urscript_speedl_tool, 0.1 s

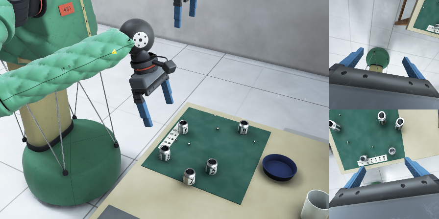R -3 535 754, 28 95 -14, -46 0 -89, 110. L 80 419 1139, 0 100 0, -46 0 -89, 110. Camera 663, 1 58 82, 100 -2 0

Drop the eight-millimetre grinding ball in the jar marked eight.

speedl(in_tool([0.015, -0.019, 0.029, 0.01, -0.13, 0.00]), a=5) # right
rq_move(0) # right
speedl(in_tool([0.000, 0.000, 0.000, 0.00, 0.00, 0.00]), a=5) # left
rq_move(0) # left
